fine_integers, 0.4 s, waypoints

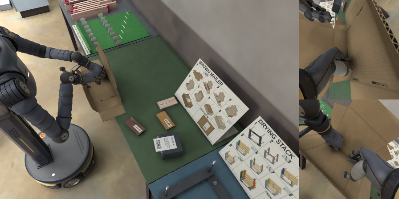R 424 -62 911, 16 10 -98, 95 25 18, 38, tips 14 20 124, 21 73 126, 4 73 125, -12 73 121, -28 75 109. L 523 60 819, 48 15 -86, -36 93 -4, 0, tips 19 -44 122, 20 -56 126, 5 -50 124, -12 -49 120, -24 -48 109. Base. Camera 301 -1047 1933, 29 54 -79, 88 -48 0
42435,-6244,91057,18663,24225,2699,3796,1367,1978,12368,2082,7286,12572,421,7261,12517,-1214,7307,12132,-2754,7516,10949,52310,5994,81939,-4876,25689,743,0,1899,-4365,12220,1959,-5645,12554,464,-5017,12423,-1166,-4931,12000,-2401,-4806,10851,0,0,0

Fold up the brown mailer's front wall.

45607,-14881,90297,19423,24736,3993,3680,1477,2102,12397,2104,7319,12532,425,7273,12499,-1207,7249,12114,-2757,7499,10950,52444,6358,79714,-4845,25980,1089,0,1823,-6323,11337,1951,-4078,11977,457,-4487,12137,-1165,-4889,11999,-2722,-4942,10895,-11,0,2
